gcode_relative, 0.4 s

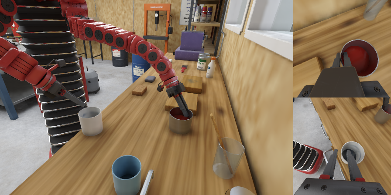R 595 93 125, -16 62 -77, 97 25 0, 28. L 770 513 59, 55 24 -80, 42 -91 1, 9. Camera 1225 73 442, -79 41 -45, 45 89 2

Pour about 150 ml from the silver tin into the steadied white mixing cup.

T1 G91 G1 X-3.3 Y16.5 Z-34.4 A0.0 B-0.4 C0.1 S28.2
T2 G91 G1 X12.6 Y-33.8 Z40.1 A-4.1 B3.3 C-5.5 S0.0
